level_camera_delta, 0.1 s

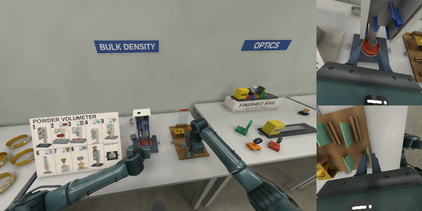R 191 552 364, 0 100 0, 18 0 -98, 14. L -97 524 388, -3 57 82, 100 1 3, 48. Base. Camera 606, 0 54 84, 100 0 0

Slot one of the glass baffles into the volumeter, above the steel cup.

R500506500500500500500 L473464475497501500500 B500500500
